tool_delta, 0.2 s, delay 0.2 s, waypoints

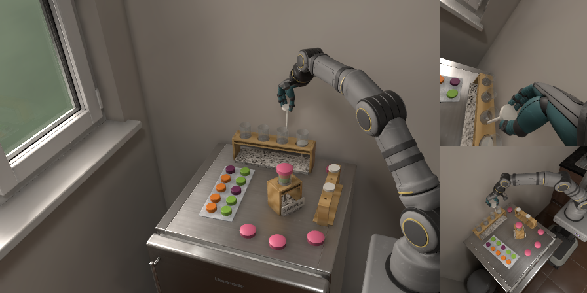R 167 644 1193, 0 100 -1, -41 1 91, 29, tips 13 18 104, 18 59 105, 3 60 105. Base. Camera 906, -5 55 83, 100 8 0

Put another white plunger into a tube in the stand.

R496538516499499516486t501516496i499490497m501495499 B500500500
